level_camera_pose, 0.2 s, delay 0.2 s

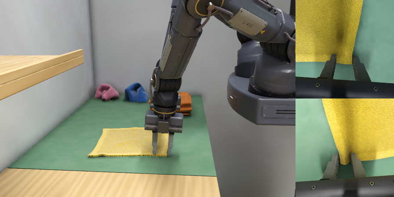R 53 398 1118, -8 100 -4, -99 -7 10, 25. L 37 397 894, -6 100 6, 99 7 -11, 34. Base. Camera 1192, 0 25 97, 100 2 0
R513600529492600496401493510025 L509599473494600506599507489034 B500500500

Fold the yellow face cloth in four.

R512600529492600496401493510019 L508600474493600506599507489018
